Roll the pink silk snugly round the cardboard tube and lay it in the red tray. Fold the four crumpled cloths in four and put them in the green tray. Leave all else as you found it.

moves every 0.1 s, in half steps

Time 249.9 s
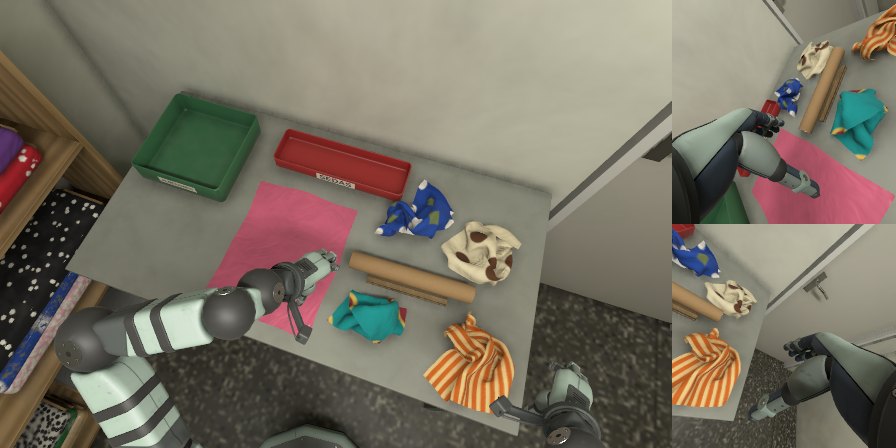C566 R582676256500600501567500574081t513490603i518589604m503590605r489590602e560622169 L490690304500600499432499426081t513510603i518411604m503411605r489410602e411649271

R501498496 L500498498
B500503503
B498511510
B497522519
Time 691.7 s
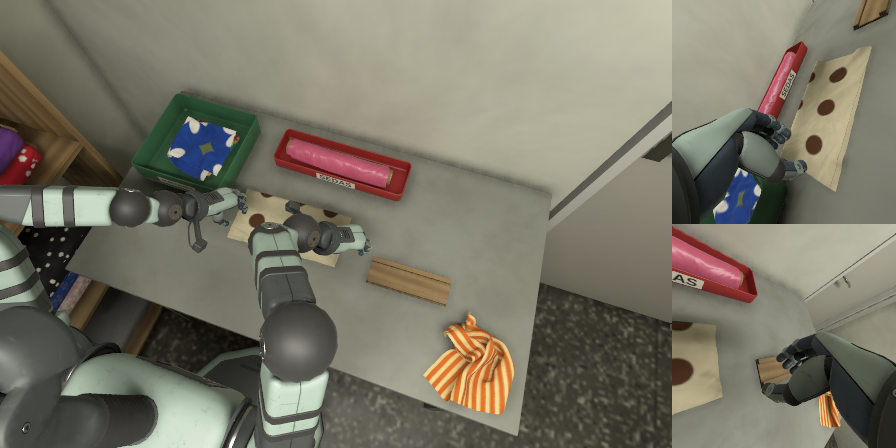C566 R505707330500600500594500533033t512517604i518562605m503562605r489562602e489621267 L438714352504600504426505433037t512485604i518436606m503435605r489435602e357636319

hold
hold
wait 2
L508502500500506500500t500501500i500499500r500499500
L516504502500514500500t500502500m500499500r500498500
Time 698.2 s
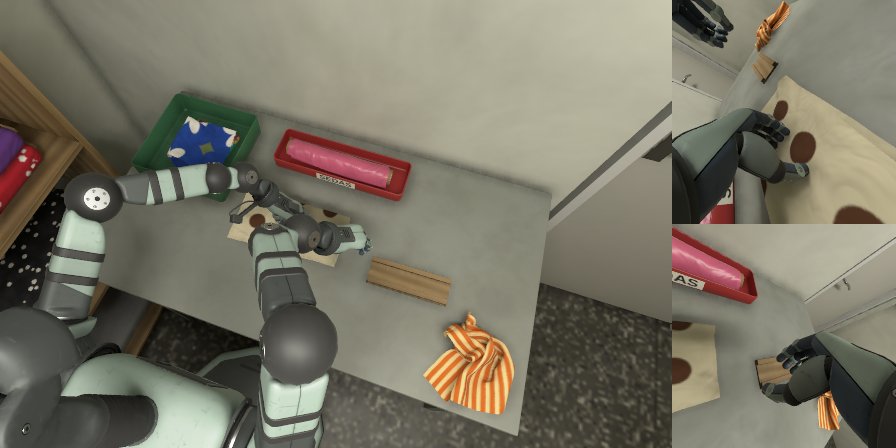C566 R505706330500600500594500534033t512517604i518562605m503562605r489562602e489621266 L469737356501600500405500531042t512487604i517433605m503432605r489435602e391658334

Lt501485498i500508499m500505500r500502500
L499506498499500498500t501488498i500508499m500506500r500504500
Lt501491499i500507500m500505500r500505500
Lt500496500m500504500r500506500
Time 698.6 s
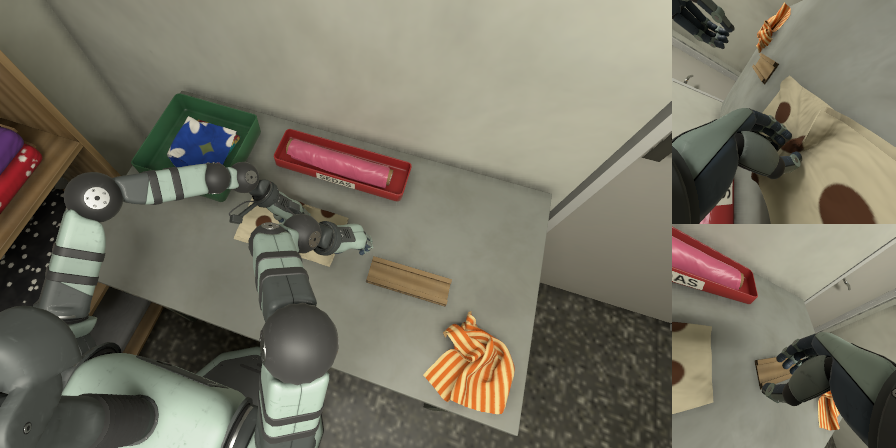C566 R505706330500600500594500534033t512517604i518562605m503562605r489562602e489621266 L470737356502600500405502531022t514474603i518440605m503438605r489439602e390659335

L497506497i500504500m500504500r500505500
Lt500501500r500505500
L498508500t500501501r500504500
L498508500t500502501m500501500r500503500
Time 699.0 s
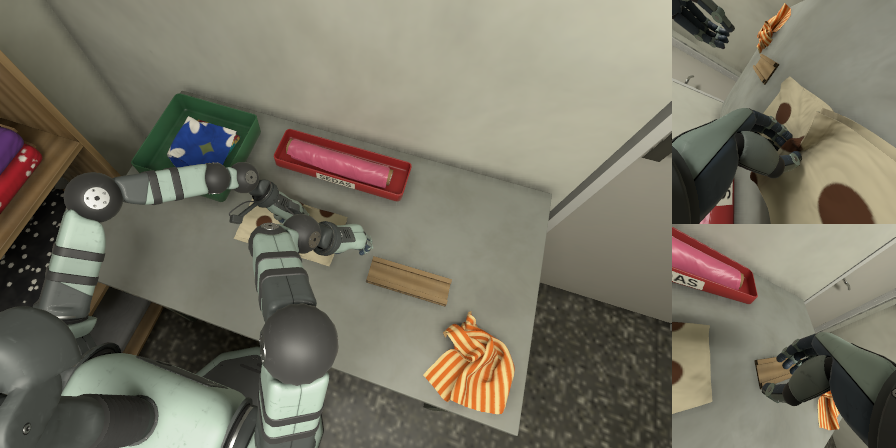C566 R505706330500600500594500534033t512517604i518562605m503562605r489562602e489621266 L470737356502600500405502531019t513474603i518442605m503442605r489445602e390659335

Lt500499500i500503500m500502500
Lt500497499i500504499m500502500r500501500
L496508499498500500500t500494499i500506499m500503500r500501500
Lt500492498i500506499m500503500r500501500
Lt500493498i500505499m500503499r500502500
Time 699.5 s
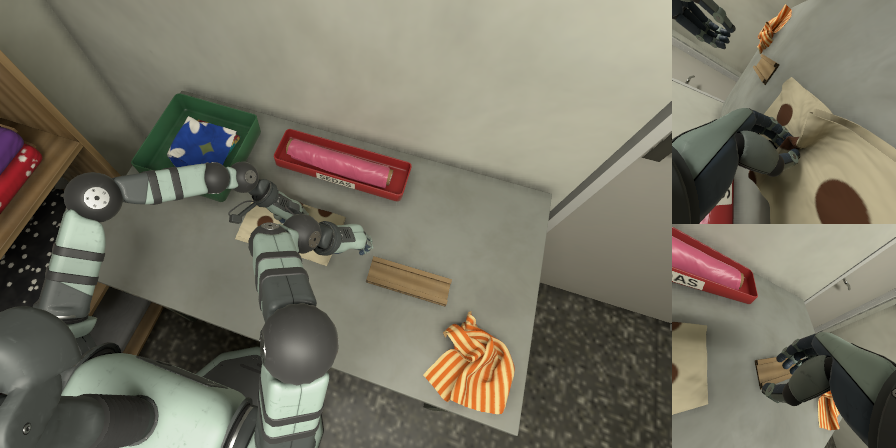C566 R505706330500600500594500534033t512517604i518562605m503562605r489562602e489621266 L470738356503600499405503531010t513469602i518447604m503445604r489447602e390659335

Lt500497500m500502500r500502500
Lt500501501i500502500r500502500
Lt500504502i500500501r500502500
Lm500500501r500502500
Lt500501500i500501500m500501500r500502500
L496506499i500502500m500502500
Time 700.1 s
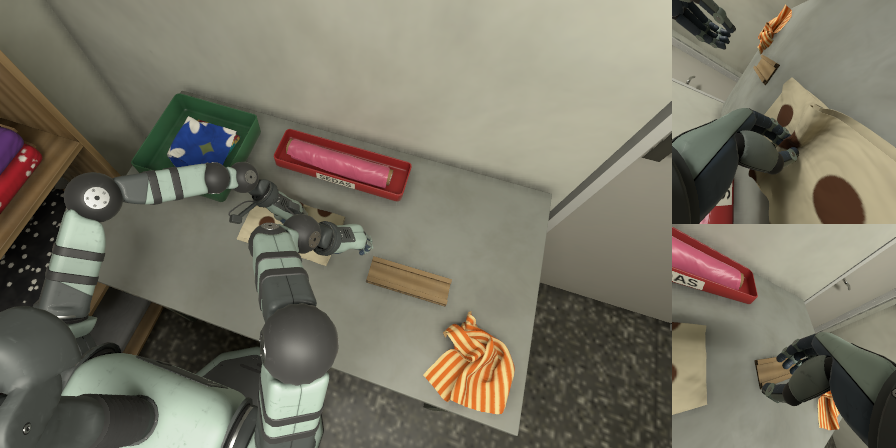C566 R505706330500600500594500534033t512517604i518562605m503562605r489562602e489621266 L470738356503600499405503531007t513467602i518449604m503447604r489451602e390659335

Lt500496499i500504499m500502500r500501500
L496504499500498500500t501491497i500506498m500503499
Lt501491497i500506498m500503499r500501500
Lt501492497m500503499
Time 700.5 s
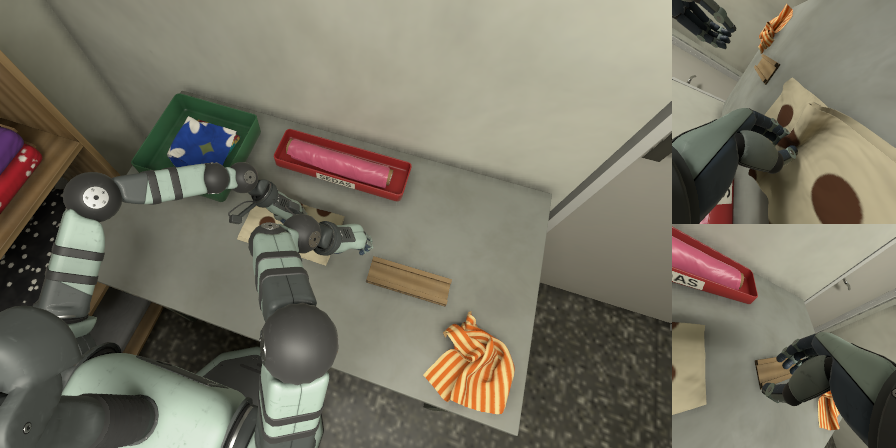C566 R505706330500600500594500534033t512517604i518562605m503562605r489562602e489621266 L470738356503600499405504530002t513465602i518451604m503450604r489452602e389659335

L497504497500500500500i499506498r500501500
Lr500501500
L498504500500500500500m500502500
L498504500t501492497
Lr500501500
Li500507498m500502499
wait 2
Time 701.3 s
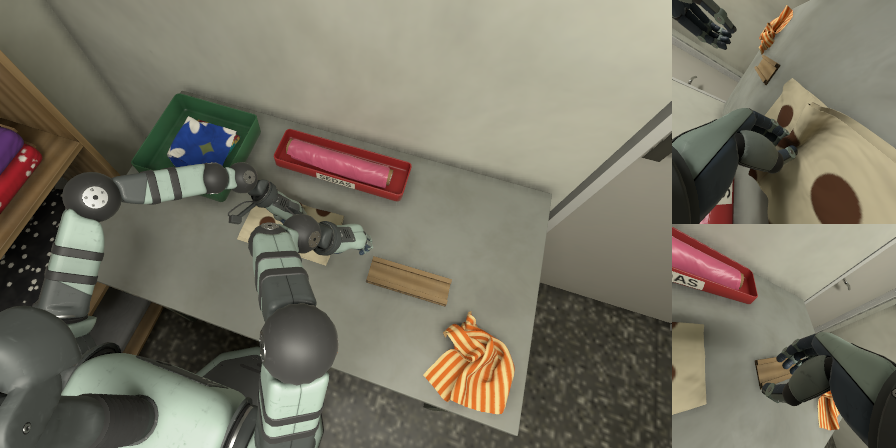C566 R505706330500600500594500534033t512517604i518562605m503562605r489562602e489621266 L470738356504600499405504530001t513465602i517451604m503451604r489453602e389659335

L498498500m500502500
L496492499
L498480500t501491497m500503500r500501500
L499470498i500507498
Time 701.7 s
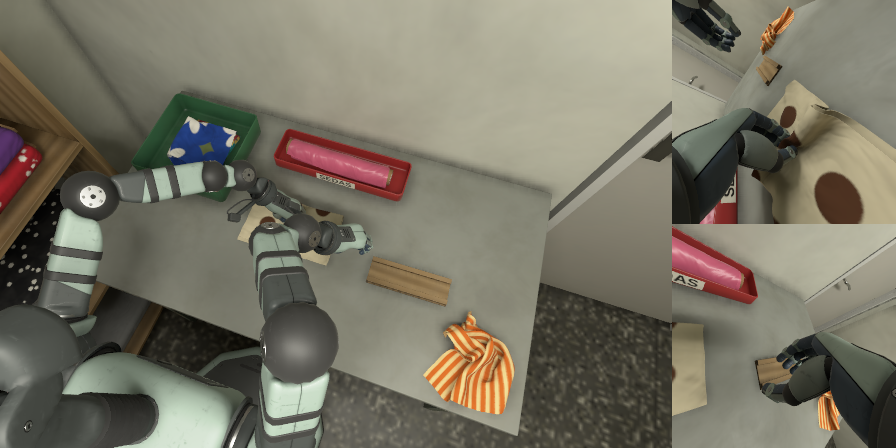C566 R505706331500600500594500534033t512517604i518562605m503562605r489562602e489621266 L469736357504600499405504530000t513464602i517452604m503451604r489454602e389658335

L499468498r500501500
L499468498t501490497i500508498m501503499r500501500
L500468498t501490496r500501500
L500470498i499508497m500504499r500502500
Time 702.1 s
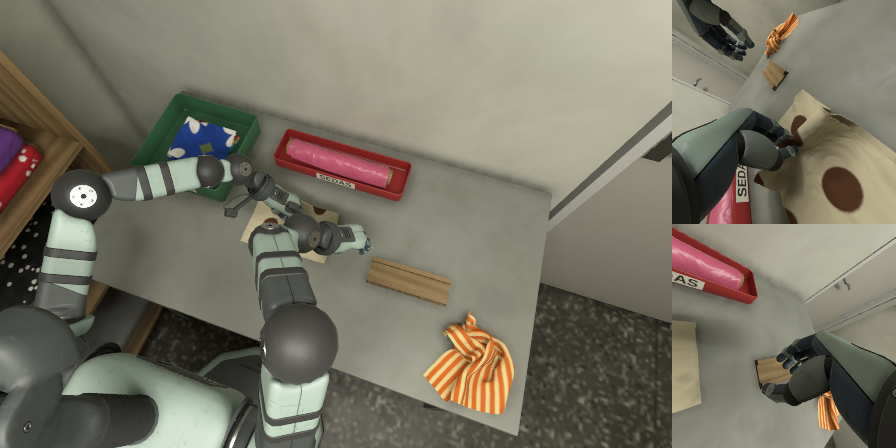C566 R505706331500600500594500534033t512517604i518562605m503562605r489562602e489621266 L469728356504600499405504530000t514464603i518452605m504452605r489455602e388654333

L500478500t501489496i499509497
L499486498
L499492498t501488495
Li500510497m501504498r500501500
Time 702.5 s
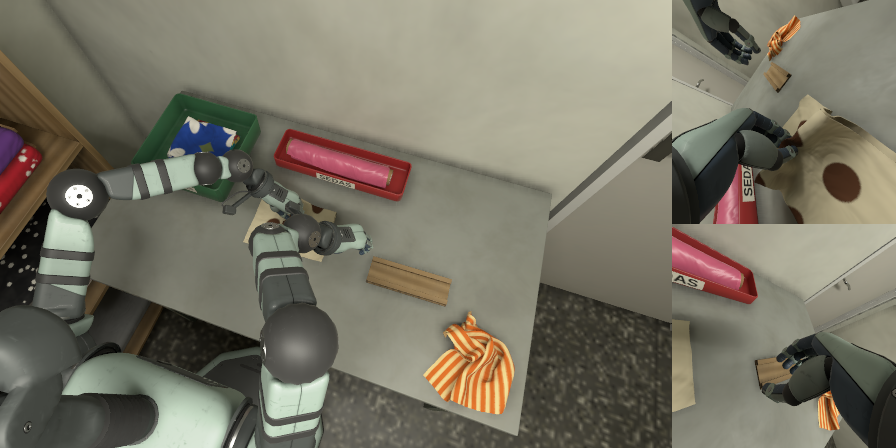C566 R505706331500600500594500534033t512517604i518562605m503562605r489562602e489621266 L469726357504600499405504530000t513464603i517452605m503453605r489457602e387653333

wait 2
Lt501487495m500505498
hold
L499496498r500501500
L499488498i499510496
L500478498
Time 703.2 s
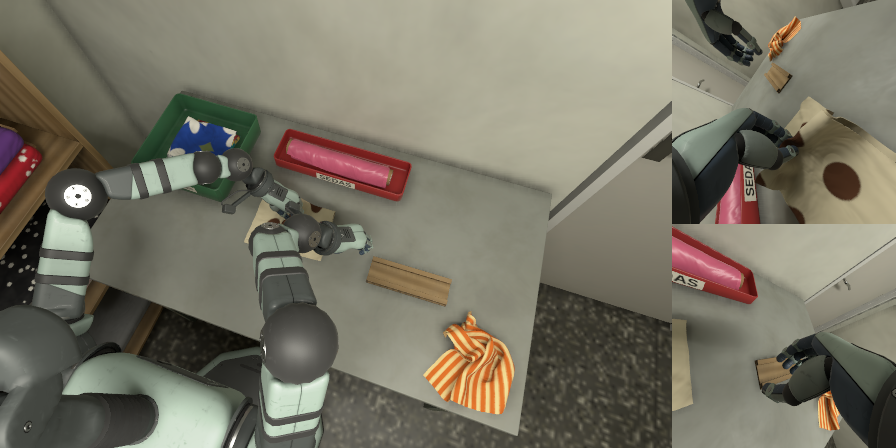C566 R505706331500600500594500534033t512517604i518562605m503562605r489562602e489621266 L469724356504600499405504530000t514465603i518452606m503453605r489458602e387652332

L500470498
L499466498
L499466498
L499466498
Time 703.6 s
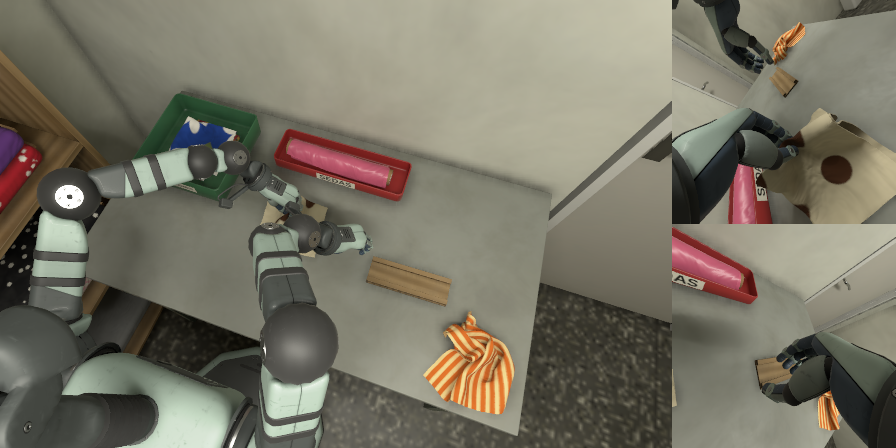C566 R505706330500600500594500534033t512517604i518562605m503562605r489562602e489621266 L469718356504600499405504530000t514465603i518452605m503453605r489458602e386649331

L499466498
L500470498
L500480498
L499488498
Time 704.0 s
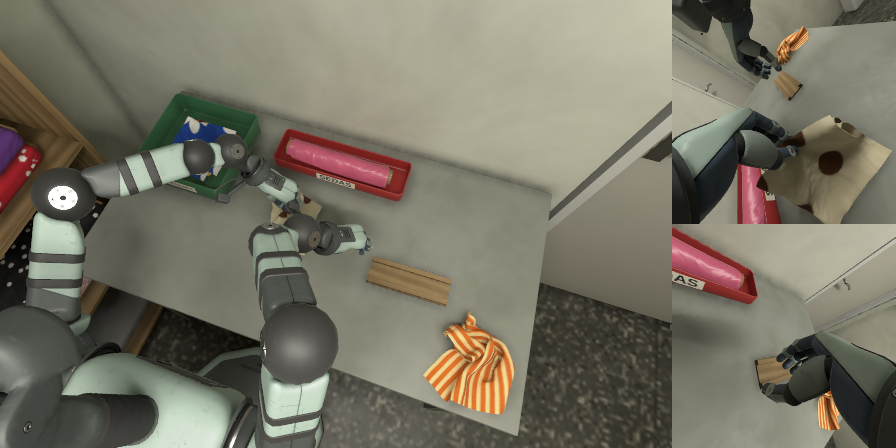C566 R505706330500600500594500534033t512517604i518562605m503562605r489562602e489621266 L469712356504600499405504530000t514465603i518452605m503453605r489458602e386646329

hold
hold
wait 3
L499486498
L499470498500498498500
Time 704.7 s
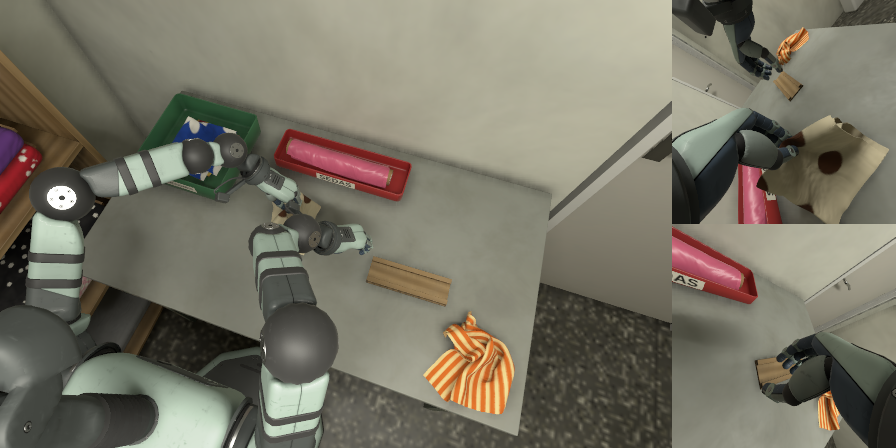C566 R505706331500600500594500534033t512517604i518562605m503562605r489562602e489621266 L469710356504600499405504530000t514465603i518452605m503453605r489458602e386646329

L497454497500496498500
L495446497500494500500
L490448499500490500500
L485456502500484498500
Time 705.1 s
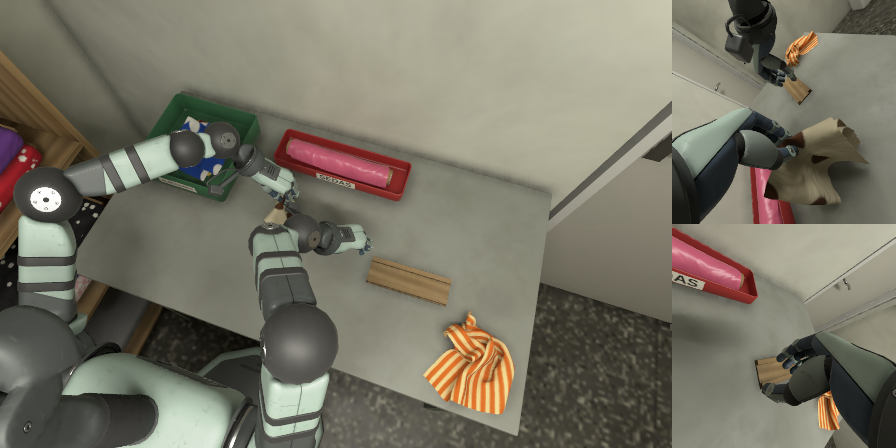C566 R505706330500600500594500534033t512517604i518562605m503562605r489562602e489621266 L468700356504600499403504525000t514465603i518452605m503453605r489458602e383641326

L479466503499478496500
L477472502499474496500
L474474504500472498500e465488493
L474474504500474498500e467490492
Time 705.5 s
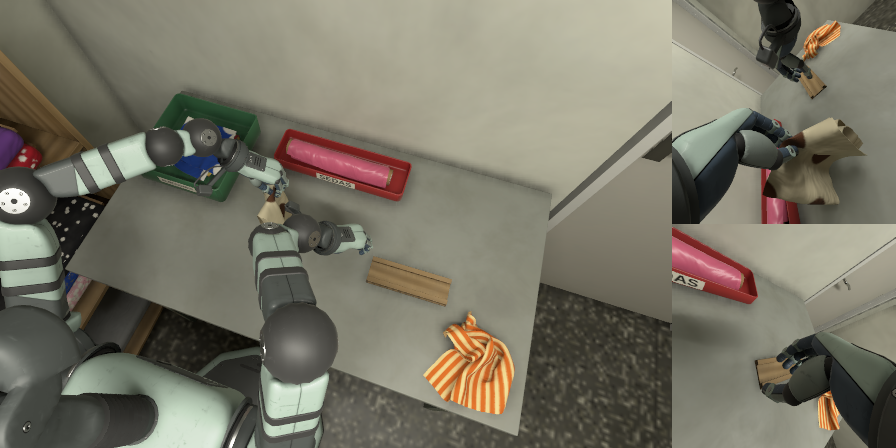C566 R505706331500600500594500534033t512517604i518562605m503562605r489562602e489621266 L463693358507600500400507506000t513465603i518452605m503453605r489458602e375637324

L474476504500474498500
L474476504501472496500
L474474504501472496500
L474476504499474498500
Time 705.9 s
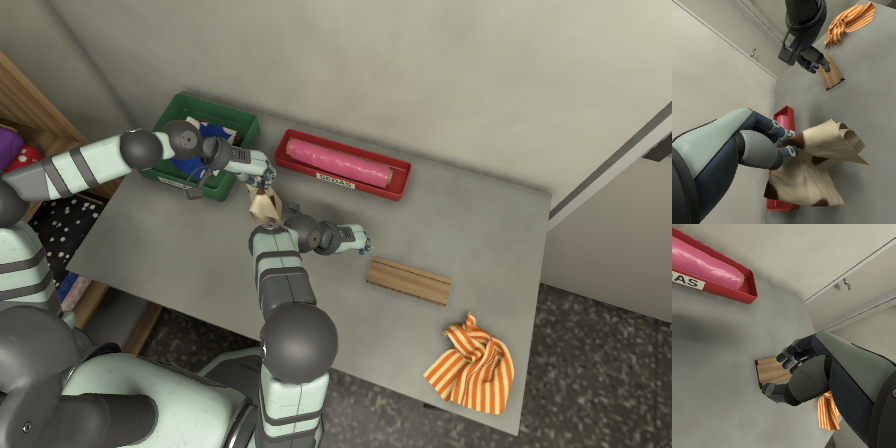C566 R505706331500600500594500534033t512517604i518562605m503562605r489562602e489621266 L458688359509600502402510486000t513465603i518452605m503453605r489458602e367634320

L472480505500474498500
L467482506500474498500
L461486507500474498500
L457488506502472499500
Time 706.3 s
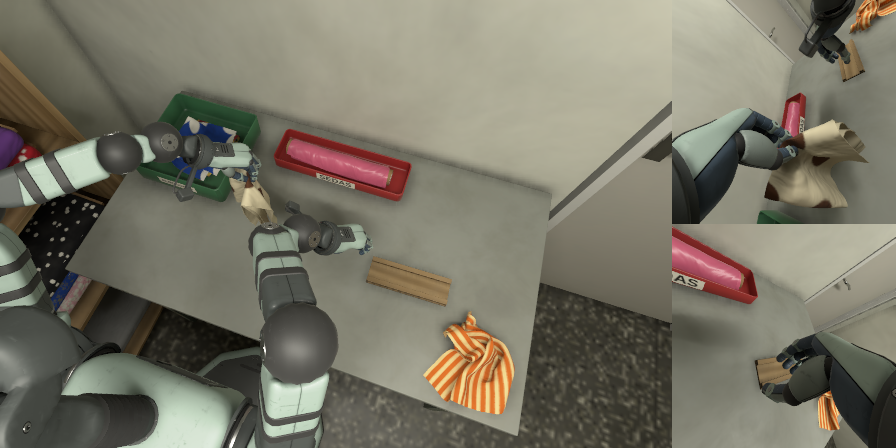C566 R505706331500600500594500534033t512517604i518562605m503562605r489562602e489621266 L451684361510599504407511466000t513465603i518452605m503453605r489458602e361631316

L457490507503472497500
L459492508503474497500
L457492507500474498500
L457490507500472498500
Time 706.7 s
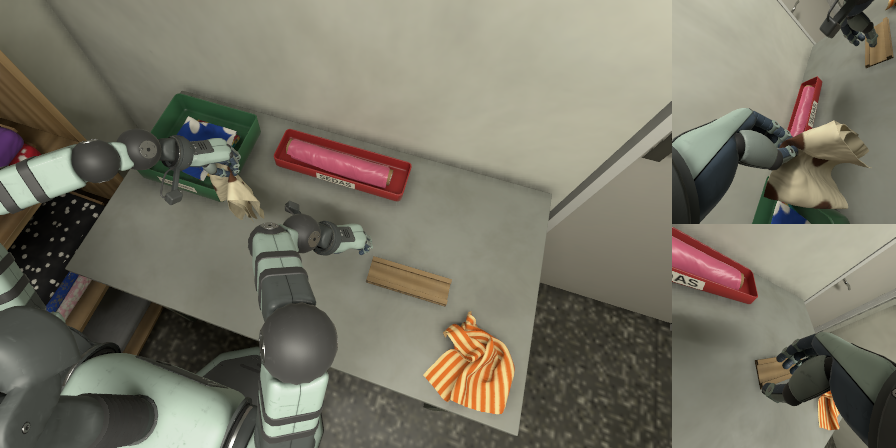C566 R505706331500600500594500534033t512517604i518562605m503562605r489562602e489621266 L441683363511599508416514447000t513465603i518452605m503453605r489458602e354630312

L457490506502472499500
L457490506502474499500
L459492506502474499500e480500489
L459492508502474499500
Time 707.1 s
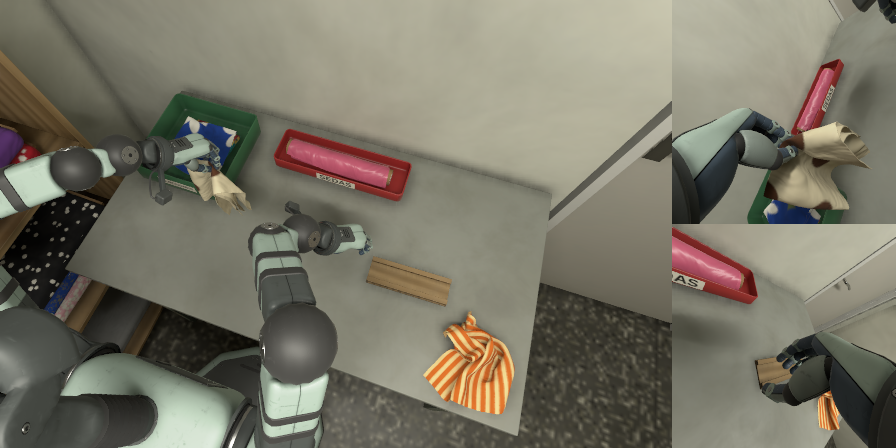C566 R505706330500600500594500534033t512517604i518562605m503562605r489562602e489621266 L431681365511599512429516431000t513465603i518452605m503453605r489458602e348629308

L461492507502476499500
L466492504500478498500
L475492502500484500500
L483496502500488500500
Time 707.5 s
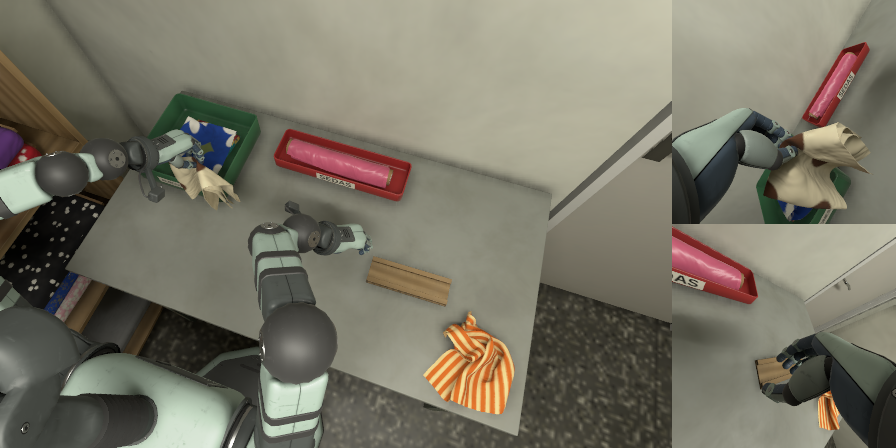C566 R505706331500600500594500534033t512517604i518562605m503562605r489562602e489621266 L424680367510599514442517421000t513464603i518452605m503453605r489458602e345629305

hold
hold
L500498498
hold
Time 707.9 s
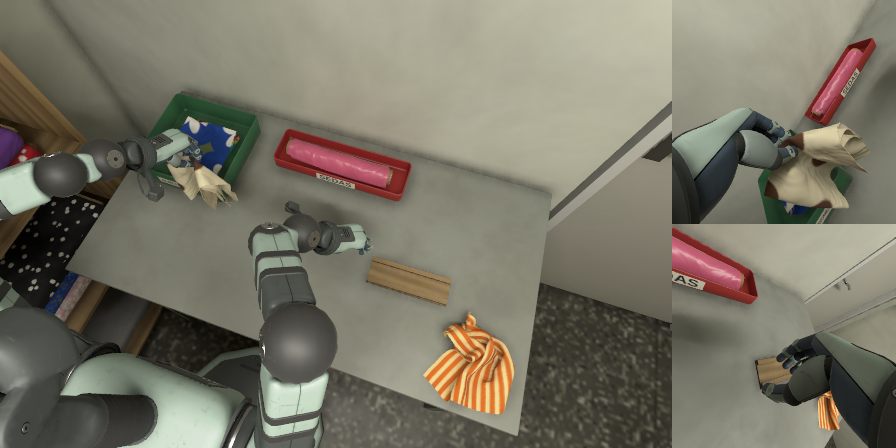C566 R505706331500600500594500534033t512517604i518562605m503562605r489562602e489621266 L423679368510598514444517419000t513464603i518452605m503453605r489458602e345629305

hold
hold
hold
L503498497
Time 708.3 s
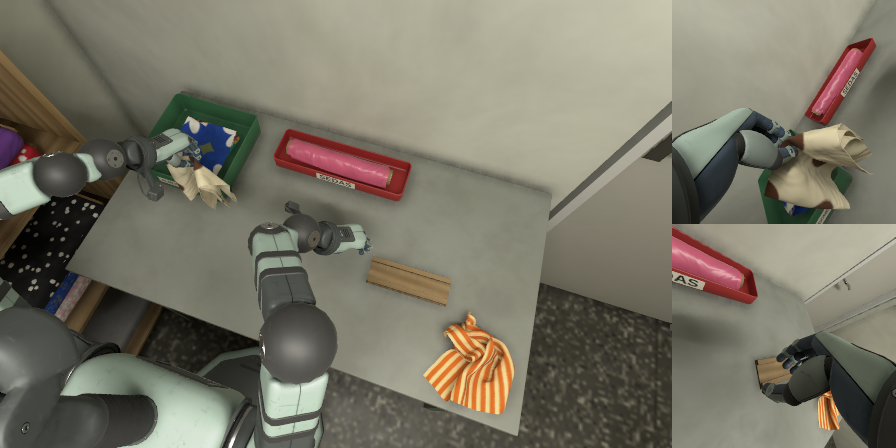C566 R505706331500600500594500534033t512517604i518562605m503562605r489562602e489621266 L423679368510598514444517419000t513464603i518452605m503453605r489458602e345629305

hold
L501500496
hold
hold
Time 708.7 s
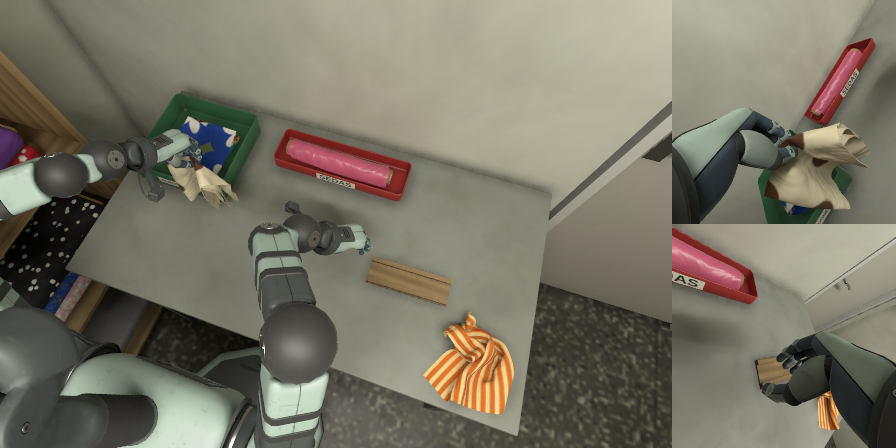C566 R505706331500600500594500534033t512517604i518562605m503562605r489562602e489621266 L423680367510598514444517419000t513464603i518452605m503453605r489458602e345629305

hold
hold
hold
hold
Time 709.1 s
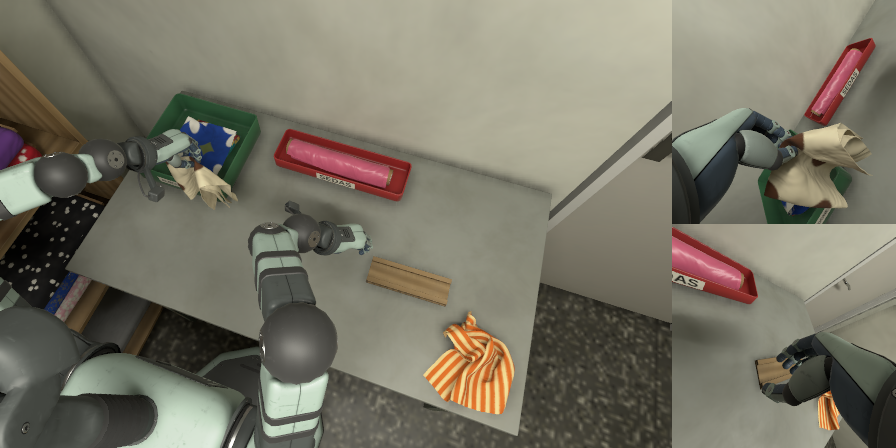C566 R505706331500600500594500534033t512517604i518562605m503562605r489562602e489621266 L423680367510598514444517419000t513464603i518452605m503453605r489458602e345629305

hold
hold
hold
L488500499500496500500e492512508
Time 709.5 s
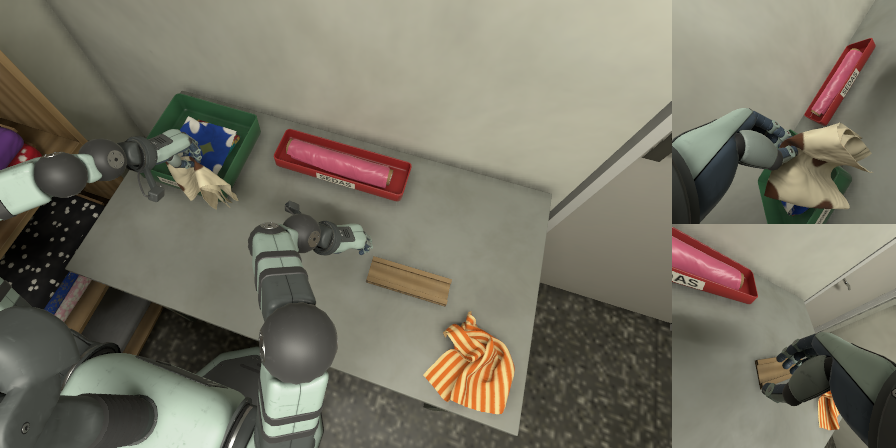C566 R505706331500600500594500534033t512517604i518562605m503562605r489562602e489621266 L423680367510598514444517419000t513464603i518452605m503453605r489458602e345629305

L474500504500494500500e481520512
L457502507500490500500e471524509
L446504511502486500500e465528508
L442506510502486500500e465532508
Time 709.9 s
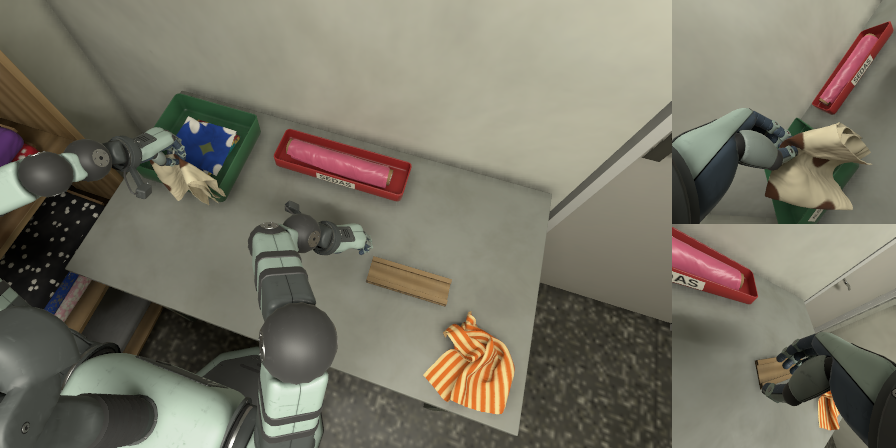C566 R505706331500600500594500534033t512517604i518562605m503562605r489562602e489621266 L412681370509598516451518415000t513464603i518452605m503453605r489458602e339634306

L442506510500486500500e465534508
L444508510500486500500e467534506
L443510512500486500500e471534507
L447514513500488502500e474532504
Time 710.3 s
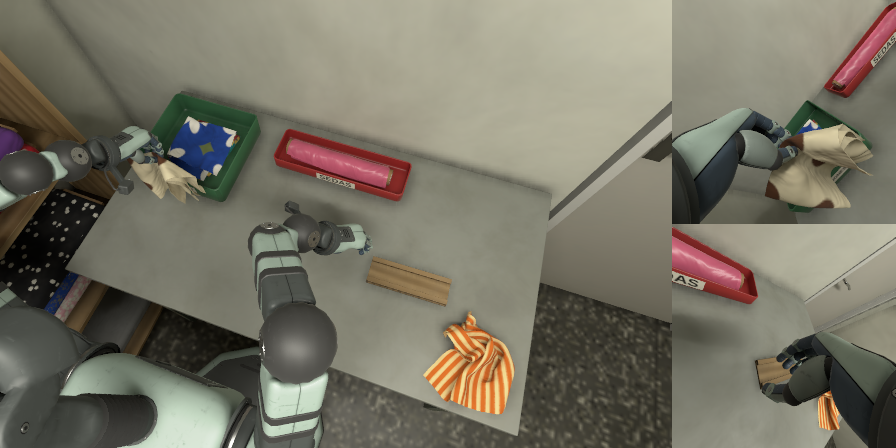C566 R505706331500600500594500534033t512517604i518562605m503562605r489562602e489621266 L399683373507598516461518410000t513464603i518453605m503453605r489458602e330642307

L451520514500488502500
L460528519500490500500
L471530524502492500500
L484534531
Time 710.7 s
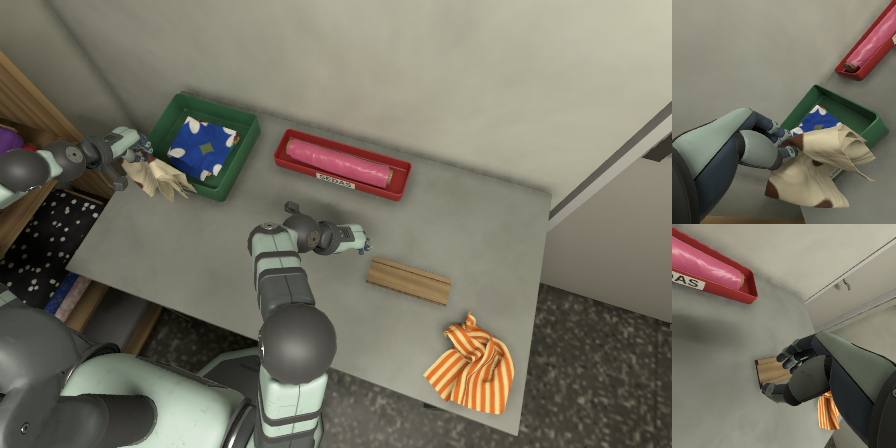C566 R505706331500600500594500534033t512517604i518562605m503562605r489562602e489621266 L391690378506598517467518407000t513464603i518453605m503453605r489458602e326648308

L499534537
L509532544
L517528548498500501500
L521524549
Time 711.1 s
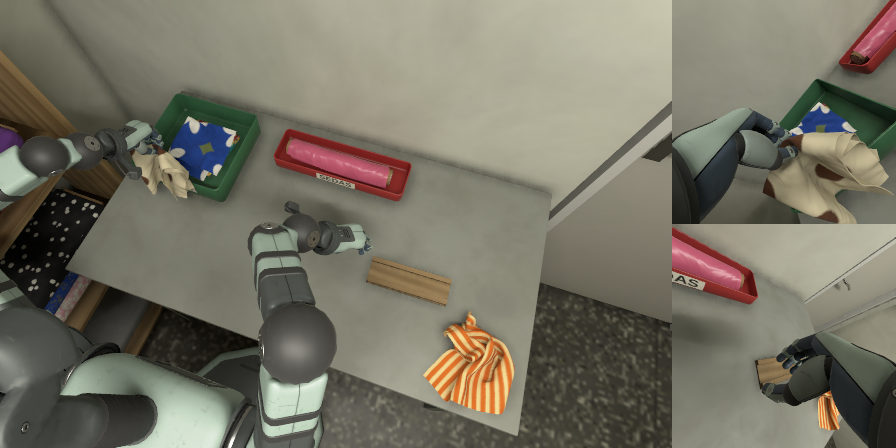C566 R505706331500600500594500534033t512517604i518562605m503562605r489562602e489621266 L393696387505599516467516407000t513464603i518453605m503453605r489458602e330649313

L521520549498500501500
L520520551
L520520551498500500500
L520522551498500501500
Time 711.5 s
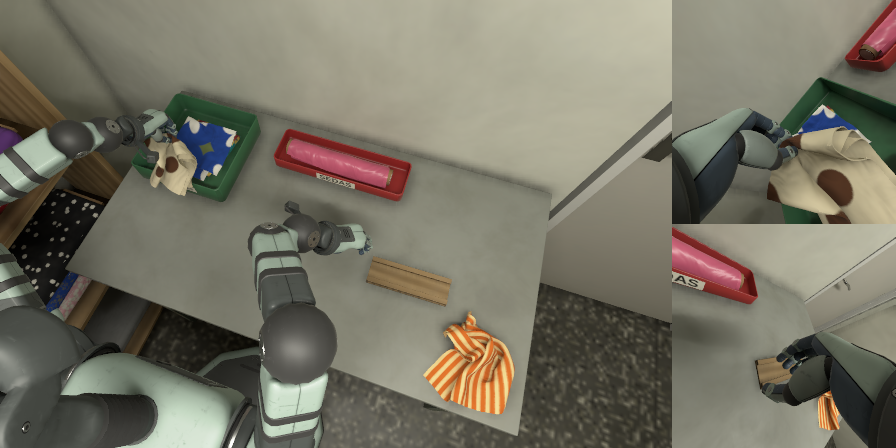C566 R505706331500600500594500534033t512517604i518562605m503562605r489562602e489621266 L397702401505599513467514407000t513464603i518453605m503453605r489458602e339648320

L521522549496500501500
L521522549496500501500
L520524551498500501500
L519526548498500501500
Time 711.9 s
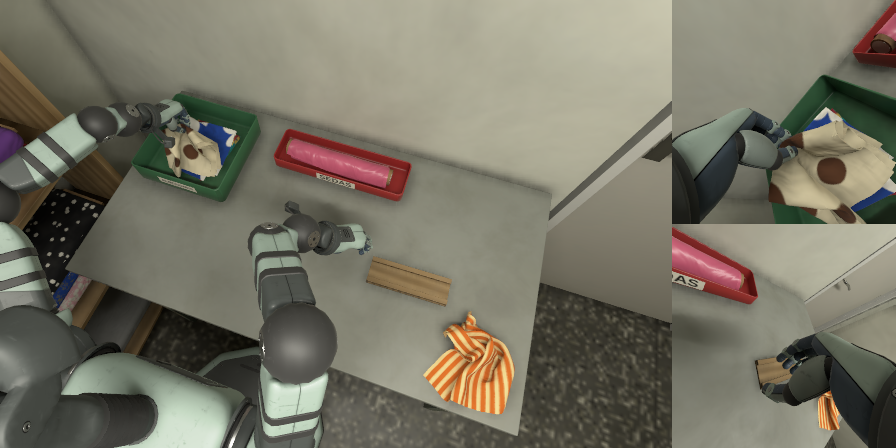C566 R505706331500600500594500534033t512517604i518562605m503562605r489562602e489621266 L402708412503599509466510406000t513464603i518453605m503453605r489458602e351650327

L519528546498500501500
L519530546498500501500
L518534542495500503500
L515538537495500503500
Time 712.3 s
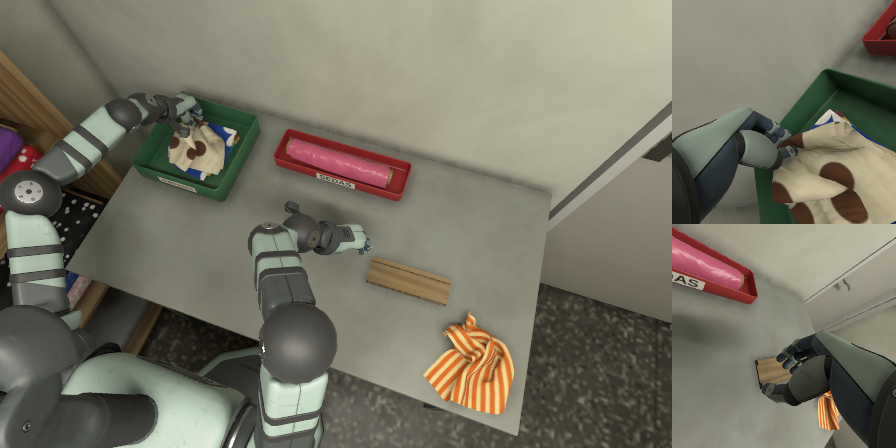C566 R505706331500600500594500534033t512517604i518562605m503562605r489562602e489621266 L405714421502600506466507406000t513464603i518453605m503453605r489458602e364656334

L514540535496500501500
L510542527496500501500
L510540519498500501500
L507530512
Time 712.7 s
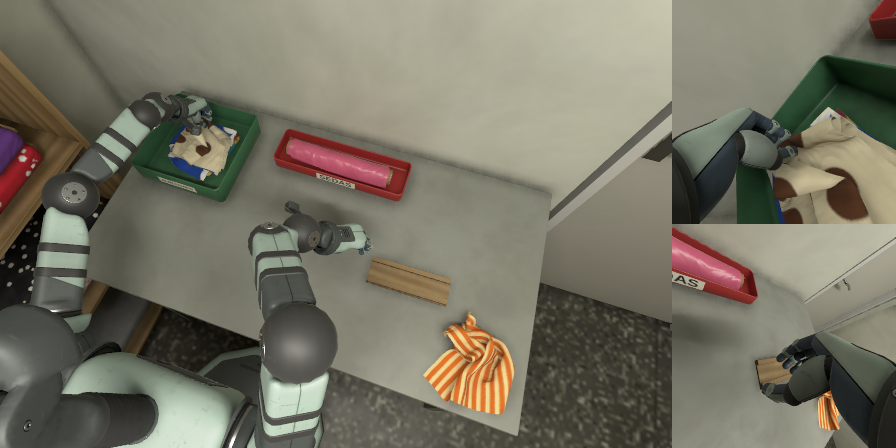C566 R505706331500600500594500534033t512517604i518562605m503562605r489562602e489621266 L408725429501600503466503406000t513465603i518453605m503453605r489458602e375665338

L505518505500500502500
L500508500
hold
hold
hold
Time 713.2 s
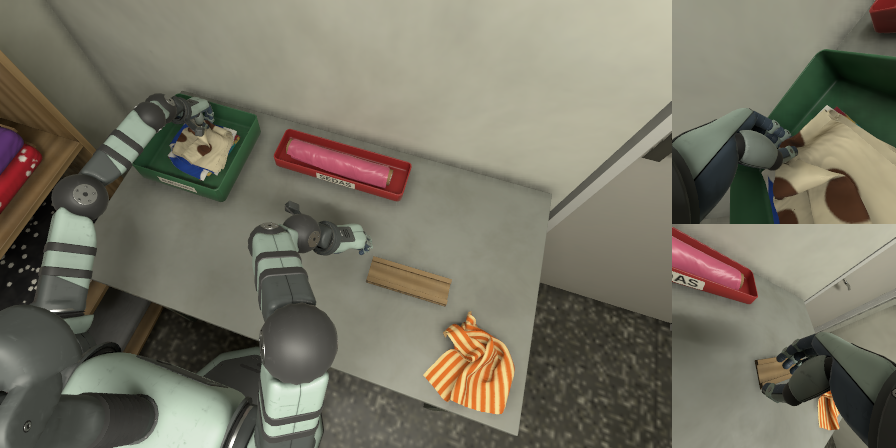C566 R505706331500600500594500534033t512517604i518562605m503562605r489562602e489621266 L408727430500600502466502406000t513465603i518453605m503453605r489458602e377668339

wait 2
L500500498t502488495
Lt501495498i499505498m500502499r500497500
L500500500t500504500i500499499m500498500r500494500
L498500501t500505501i500499500r500494500
